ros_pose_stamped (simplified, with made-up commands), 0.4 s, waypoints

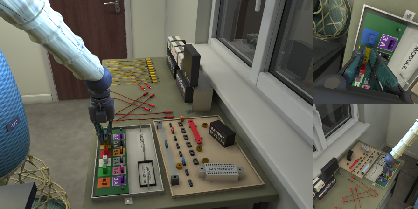R 494 72 51, 0 0 -100, 95 31 0, 12. Base. Camera 804 -604 620, -15 84 -51, 98 18 0
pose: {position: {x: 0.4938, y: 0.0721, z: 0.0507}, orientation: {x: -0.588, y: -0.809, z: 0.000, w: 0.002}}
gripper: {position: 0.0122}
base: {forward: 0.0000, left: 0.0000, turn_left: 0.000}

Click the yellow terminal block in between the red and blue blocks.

pose: {position: {x: 0.4954, y: 0.0719, z: 0.0311}, orientation: {x: -0.588, y: -0.809, z: 0.001, w: 0.003}}
gripper: {position: 0.0000}
base: {forward: 0.0001, left: 0.0000, turn_left: 0.000}
